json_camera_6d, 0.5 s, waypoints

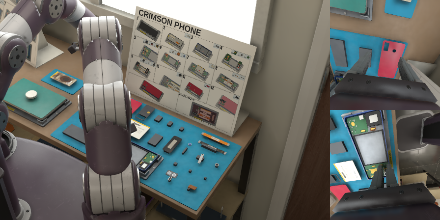R -157 107 1403, -1 74 68, -53 57 -63, 13. L -211 -74 1564, -1 74 67, 54 -56 62, 78. Base. Camera 1066, 1 -74 -67
{"right": {"position": [-0.157, 0.107, 1.403], "rotation": [0.849, 0.364, -0.384, -0.529, 0.569, -0.630], "gripper": 0.013}, "left": {"position": [-0.211, -0.074, 1.564], "rotation": [-0.841, -0.368, 0.397, 0.541, -0.562, 0.625], "gripper": 0.078}, "base": [0.000, 0.000, 0.000]}

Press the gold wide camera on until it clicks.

{"right": {"position": [-0.157, 0.110, 1.405], "rotation": [0.844, 0.369, -0.390, -0.537, 0.570, -0.622], "gripper": 0.000}, "left": {"position": [-0.210, -0.074, 1.563], "rotation": [-0.841, -0.368, 0.398, 0.541, -0.562, 0.626], "gripper": 0.078}, "base": [0.000, -0.001, 0.000]}
